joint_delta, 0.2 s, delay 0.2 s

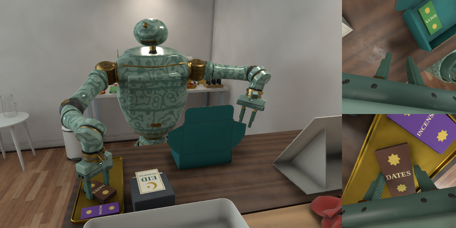R joints 80 30 -61 63 102 -116 19, 644 -269 21, 1 -1 -100, 73 -68 1, 62. L joints 86 77 -66 112 129 -101 20, 479 354 141, 10 -26 -96, -71 -69 11, 32. Torso joints 206. Base. Camera 1308 -156 518, -92 19 -34, 21 98 0

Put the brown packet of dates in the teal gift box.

R501500500500502498501489 B500500500
